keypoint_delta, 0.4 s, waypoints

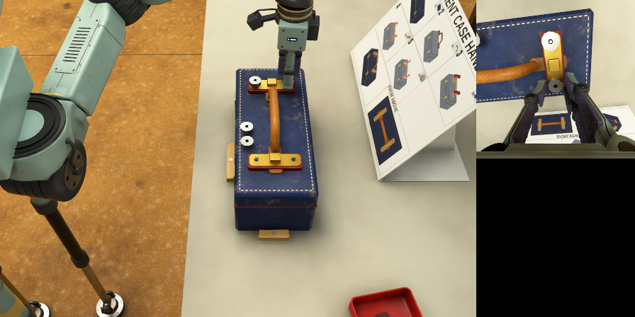R 95 669 749, 0 100 0, 12 0 99, 30. Base. Camera 1639, -1 78 62, 100 1 0

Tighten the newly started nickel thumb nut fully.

R500499499525499503476499497 B500500500
